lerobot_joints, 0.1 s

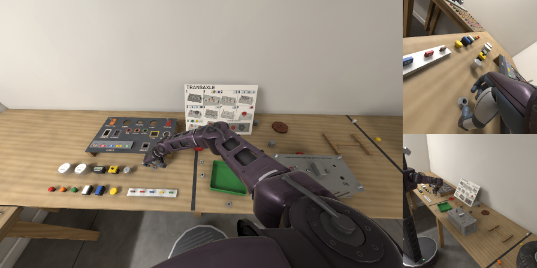R joints 67 7 -111 58 101 -24 -28, 513 97 20, -1 0 -100, 33 94 0, 20, tips 14 17 91, 14 62 91, 5 36 62, -8 33 56, -18 33 50. Torso joints 805. Base. Head -20 50. Camera 124 -28 672, 60 -22 -77, -34 -94 0
{"j1.pos": 67.4, "j2.pos": 6.6, "j3.pos": -110.9, "j4.pos": 58.1, "j5.pos": 100.6, "j6.pos": -24.0, "j7.pos": -27.5, "grip.pos": 25, "thumb_x.pos": 13.6, "thumb_y.pos": 16.7, "thumb_z.pos": 90.8, "index_x.pos": 13.6, "index_y.pos": 62.3, "index_z.pos": 91.4, "middle_x.pos": 5.2, "middle_y.pos": 36.5, "middle_z.pos": 62.3, "ring_x.pos": -8.1, "ring_y.pos": 33.5, "ring_z.pos": 55.6, "little_x.pos": -18.1, "little_y.pos": 32.7, "little_z.pos": 49.7, "t1.pos": 804.8, "forward.pos": 0.0, "left.pos": 0.0, "turn_left.pos": 0.0, "pan.pos": -20.0, "tilt.pos": 50.0}

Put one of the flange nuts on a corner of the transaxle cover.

{"j1.pos": 64.0, "j2.pos": 5.3, "j3.pos": -107.6, "j4.pos": 53.2, "j5.pos": 102.8, "j6.pos": -25.6, "j7.pos": -35.0, "grip.pos": 25, "thumb_x.pos": 13.6, "thumb_y.pos": 16.6, "thumb_z.pos": 90.9, "index_x.pos": 13.3, "index_y.pos": 62.4, "index_z.pos": 91.4, "middle_x.pos": 5.3, "middle_y.pos": 36.6, "middle_z.pos": 62.8, "ring_x.pos": -8.2, "ring_y.pos": 33.5, "ring_z.pos": 55.8, "little_x.pos": -17.6, "little_y.pos": 32.7, "little_z.pos": 50.4, "t1.pos": 804.9, "forward.pos": -0.2, "left.pos": -0.1, "turn_left.pos": 0.0, "pan.pos": -20.0, "tilt.pos": 50.0}
